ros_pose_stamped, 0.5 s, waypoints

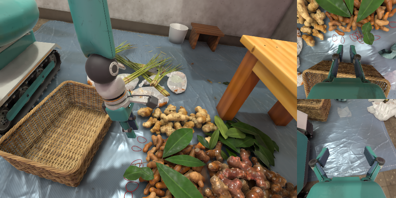R 466 -11 206, 11 78 -62, 99 -10 5, 96. L 268 663 157, -3 36 -93, 97 -21 -11, 19. Camera 609 650 587, -75 10 -65, 1 99 14
right_pose: {position: {x: 0.4664, y: -0.0113, z: 0.2059}, orientation: {x: -0.659, y: -0.611, z: -0.341, w: 0.276}}
right_gripper: {position: 0.0960}
left_pose: {position: {x: 0.2678, y: 0.6632, z: 0.1573}, orientation: {x: -0.770, y: -0.611, z: -0.103, w: 0.153}}
left_gripper: {position: 0.0194}

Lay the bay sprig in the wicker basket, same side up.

right_pose: {position: {x: 0.4664, y: -0.0113, z: 0.2060}, orientation: {x: -0.659, y: -0.611, z: -0.341, w: 0.275}}
left_pose: {position: {x: 0.3250, y: 0.6981, z: 0.1279}, orientation: {x: -0.589, y: -0.746, z: -0.162, w: 0.266}}
left_gripper: {position: 0.0125}
